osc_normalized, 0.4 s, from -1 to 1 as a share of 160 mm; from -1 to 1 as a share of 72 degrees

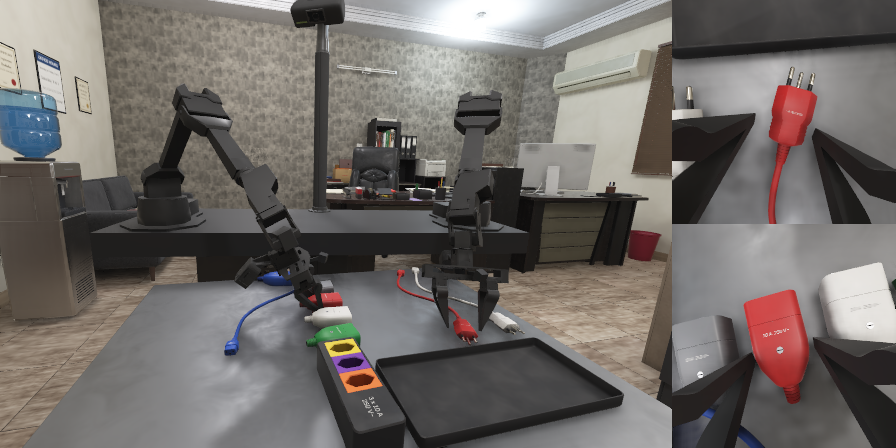R 413 -51 14, -4 42 -91, 99 10 0, 56. L 508 216 12, 36 -10 -93, -25 -97 1, 55. Camera 994 -90 296, -97 13 -20, 12 99 3

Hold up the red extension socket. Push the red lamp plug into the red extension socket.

[0.004, 0.003, 0.000, 0.000, -0.005, 0.000, -0.01, 0.019, 0.010, 0.000, -0.002, -0.006, 0.002, 0.34]
